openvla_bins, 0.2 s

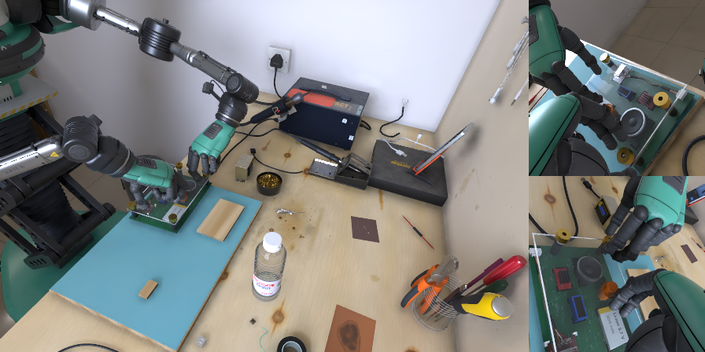R -230 54 686, -6 77 64, 89 -25 39, 49, tips 15 15 124, 24 79 125, 6 79 125, -10 40 66, -21 39 59. L -144 -10 770, -7 78 62, 66 -43 62, 28, tips 16 -25 124, 24 -68 125, 6 -67 125, -10 -40 65, -21 -39 58. Base. Camera 558, 7 -77 -64

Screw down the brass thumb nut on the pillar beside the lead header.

128 128 128 128 128 128 131 128 127 129 128 128 128 128 128 128 128 128 128 128 128 128 128 128 128 128 128 128 73 126 127 128 128 128 128 128 128 128 128 128 128 128 128 129 128 128 128
